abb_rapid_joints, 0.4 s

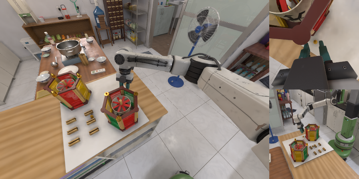R joints 40 72 -89 90 91 -90 -87, 860 36 937, -23 23 -95, 70 72 0, 30. Torso joints 487. Base. Camera 508 158 1402, 54 -31 -78, -49 -87 0
MoveAbsJ [40.5,72.3,-89.1,90.1,91.3,-89.7,-86.6], vmax, fine, tool0;
g_MoveTo 29.8;
Set_torso [487.2];
Set_base [0.0,0.0,0.0];

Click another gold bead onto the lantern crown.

MoveAbsJ [40.4,72.0,-89.7,89.7,90.7,-88.9,-86.9], vmax, fine, tool0;
Set_base [0.1,0.0,0.0];
